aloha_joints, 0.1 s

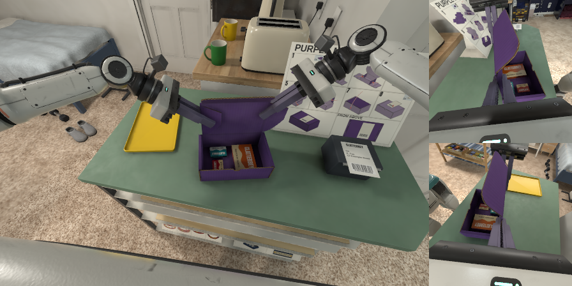R joints 78 34 -73 67 119 -80 -71, 544 -85 156, -14 69 -71, 98 18 -1, 2. L joints 71 51 -78 98 115 -49 -48, 510 72 137, 14 -78 -61, -98 -19 2, 11. Torso joints 401. Base. Head 8 52. Camera 144 10 503, 61 8 -79, 13 -99 0
[1.247, 0.898, -1.354, 1.706, 2.007, -0.857, -0.837, 0.09, 1.362, 0.599, -1.275, 1.175, 2.082, -1.399, -1.244, 0.02, 0.401, 0.000, 0.000, 0.000, 0.131, 0.908]

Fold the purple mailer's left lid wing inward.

[1.248, 0.898, -1.354, 1.705, 2.008, -0.858, -0.836, 0.06, 1.362, 0.599, -1.276, 1.174, 2.081, -1.399, -1.243, 0.00, 0.401, 0.000, 0.000, 0.000, 0.132, 0.908]
